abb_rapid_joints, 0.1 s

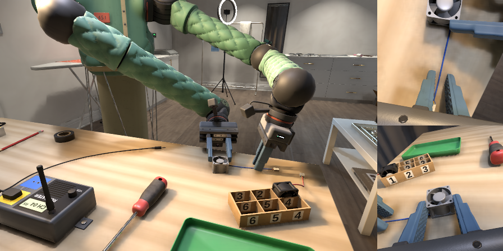R joints 81 -12 -123 77 -155 96 127, 797 268 807, 90 -29 -33, -31 -95 0, 39. L joints 53 47 -59 82 80 -87 -84, 840 359 796, -10 -24 -97, -93 38 0, 16. Torso joints 701. Camera 1285 55 1097, -90 24 -36, 25 97 0
T_ROB_R: MoveAbsJ [81.4,-12.1,-123.2,77.4,-155.1,96.1,127.4], vmax, fine, tool0;
T_ROB_R: g_MoveTo 39.1;
T_ROB_L: MoveAbsJ [53.4,46.8,-59.0,82.2,80.3,-87.1,-83.8], vmax, fine, tool0;
T_ROB_L: g_MoveTo 15.9;
Set_torso [700.8];

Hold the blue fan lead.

T_ROB_R: MoveAbsJ [82.5,-9.7,-119.4,79.8,-150.7,92.3,123.8], vmax, fine, tool0;
T_ROB_R: g_MoveTo 29.1;
T_ROB_L: MoveAbsJ [53.4,46.8,-59.0,82.3,80.2,-87.1,-83.8], vmax, fine, tool0;
